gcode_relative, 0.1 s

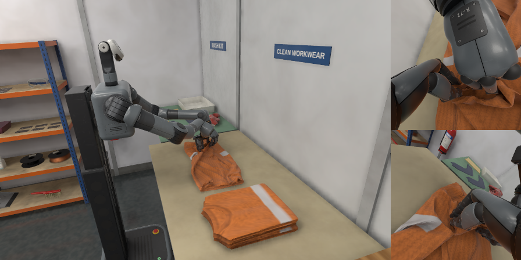R 523 170 40, 0 7 -100, -13 99 7, 0, tips 16 36 125, 24 50 125, 6 52 125, -13 48 121. L 612 200 44, -10 14 -99, -53 83 17, 0, tips 16 -34 125, 24 -50 125, 6 -49 125, -13 -48 121. Base. Camera 181 -1274 791, 20 90 -38, 97 -24 -6

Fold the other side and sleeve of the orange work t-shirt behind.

T1 G91 G1 X1.0 Y-2.0 Z2.9 A0.0 B0.0 C0.0 S0.1
T2 G91 G1 X1.3 Y0.2 Z0.0 A0.0 B0.0 C0.5 S0.2
